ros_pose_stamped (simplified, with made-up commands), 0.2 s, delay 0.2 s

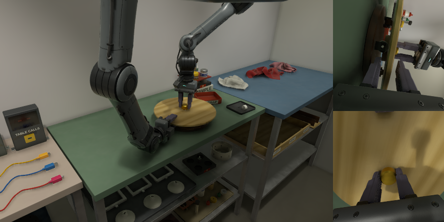R 362 -88 79, 0 0 -100, 72 69 0, 33. L 290 11 52, 60 -80 -3, 2 -3 100, 34. Base. Camera -534 423 569, 81 -37 -45, -42 -91 1
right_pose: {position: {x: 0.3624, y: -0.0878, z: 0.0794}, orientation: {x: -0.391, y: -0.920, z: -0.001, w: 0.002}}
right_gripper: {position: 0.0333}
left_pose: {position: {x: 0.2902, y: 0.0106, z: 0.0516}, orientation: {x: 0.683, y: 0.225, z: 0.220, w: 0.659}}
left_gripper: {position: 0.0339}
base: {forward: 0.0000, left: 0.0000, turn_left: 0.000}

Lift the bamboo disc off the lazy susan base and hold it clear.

right_pose: {position: {x: 0.3629, y: -0.0878, z: 0.0834}, orientation: {x: -0.372, y: -0.928, z: 0.000, w: 0.001}}
right_gripper: {position: 0.0000}
left_pose: {position: {x: 0.2903, y: 0.0104, z: 0.0517}, orientation: {x: 0.683, y: 0.225, z: 0.220, w: 0.659}}
